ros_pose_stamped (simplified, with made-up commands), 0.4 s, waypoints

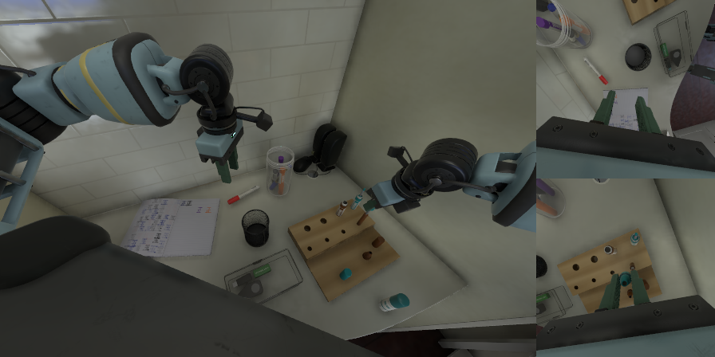R 534 -158 157, 21 14 -97, 56 -83 0, 20. L 436 208 265, -1 0 -100, -100 -8 1, 36. Base. Head 19 48. Camera 184 25 571, 63 22 -74, 32 -95 0
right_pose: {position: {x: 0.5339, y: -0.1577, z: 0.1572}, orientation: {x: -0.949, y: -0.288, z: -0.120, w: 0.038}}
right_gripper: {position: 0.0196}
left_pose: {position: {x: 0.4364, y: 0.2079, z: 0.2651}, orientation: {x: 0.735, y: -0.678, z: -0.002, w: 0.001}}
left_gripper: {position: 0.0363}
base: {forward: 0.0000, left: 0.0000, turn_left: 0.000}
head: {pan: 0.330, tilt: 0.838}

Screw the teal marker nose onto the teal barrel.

right_pose: {position: {x: 0.6041, y: -0.1484, z: 0.1644}, orientation: {x: -0.964, y: -0.234, z: -0.124, w: 0.032}}
right_gripper: {position: 0.0000}
left_pose: {position: {x: 0.4364, y: 0.2080, z: 0.2646}, orientation: {x: 0.735, y: -0.678, z: -0.003, w: 0.002}}
base: {forward: 0.0000, left: -0.0001, turn_left: 0.000}
head: {pan: 0.327, tilt: 0.837}
